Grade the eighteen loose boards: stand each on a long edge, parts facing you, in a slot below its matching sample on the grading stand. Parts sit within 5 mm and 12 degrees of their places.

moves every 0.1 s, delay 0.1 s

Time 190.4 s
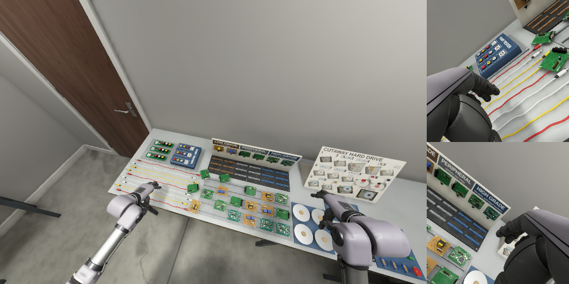C551 R605652284500600500525500597096t515488623i526605624m505606625r484606622l460602603e587645192 L417699311500600500475500403096t515512623i526395624m505394625r484394622l460398603e393642209 E515552

hold
Rm500498500
Rm500481499r501490501l500498501
Rm500456485r504458494l505476507
Rm500446462r505437467l511447495
Ri500499500m500461457r503451447l512441467
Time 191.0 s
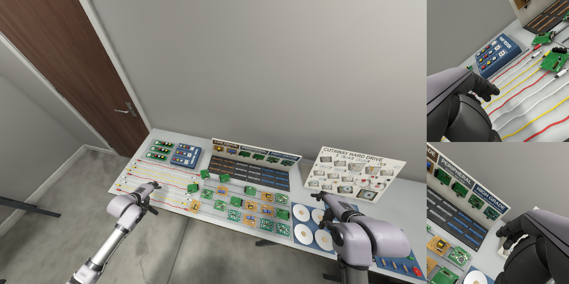C551 R605652284500600500525500597091t515488623i526605624m505582622r486588622l462594607e587645192 L417699311500600500475500403096t515512623i526395624m505394625r484394622l460398603e393642209 E515552

Rm500484471r501480455l507464454
Rm500496488l501491467
Ri500501500m500499494r500501493l499502486
Rm500500495r500500498l500501494
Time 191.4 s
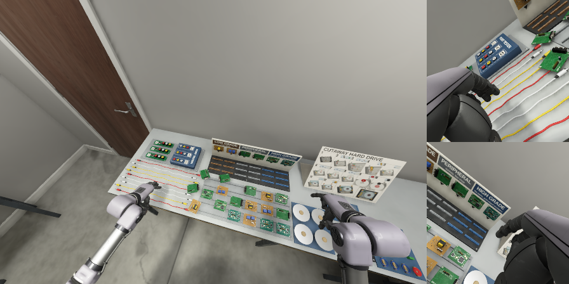C551 R605652284500600500525500597071t515488623i526604625m505544579r489540568l473536566e587645192 L417699311500600500475500403096t515512623i526395624m505394625r484394622l460398603e393642209 E515552

Rm500500497 B501502500
B503507499
B506513497
B510520496
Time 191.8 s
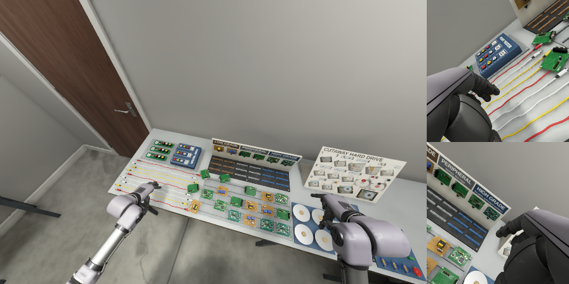C552 R605652284500600500525500597072t515488623i526605625m505543574r489540566l473537560e587645192 L417700311500600500475500403096t515512623i526395624m505394625r484394622l460398603e393642209 E515552

B513526495
B516532494
B519538493
B521543492
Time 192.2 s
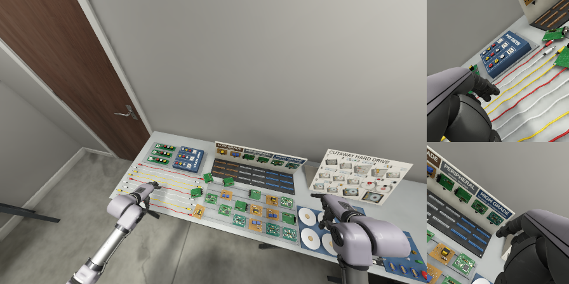C552 R605652284500600500525500597072t515488623i526605625m505543574r489540566l473537560e587645192 L417700311500600500475500403096t515512623i526395624m505394625r484394622l460398603e393642209 E515552

B523547491
B525551490
B527554489
B529558489
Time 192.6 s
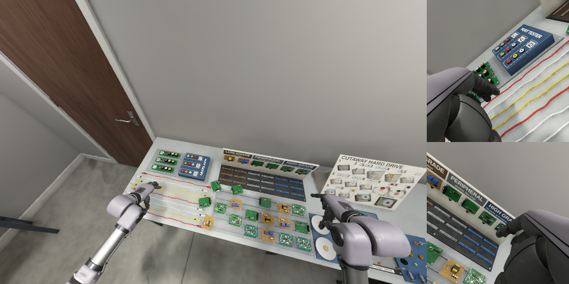C551 R605652284500600500525500597072t515488623i526605625m505543574r489540566l473537560e587645192 L417699311500600500475500403096t515512623i526395624m505394625r484394622l460398603e393642209 E515552

B530560489
B531563488
B531562488
B531563488
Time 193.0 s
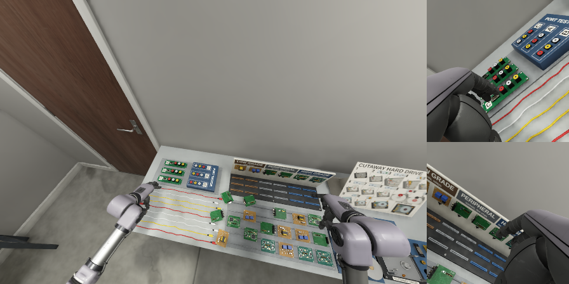C551 R605652284500600500525500597072t515488623i526605625m505543574r489540566l473537560e585645193 L417699311500600500475500403096t515512623i526395624m505394625r484394622l460398603e391642212 E515552

B532564487
B531561488
B530561488
B528558489
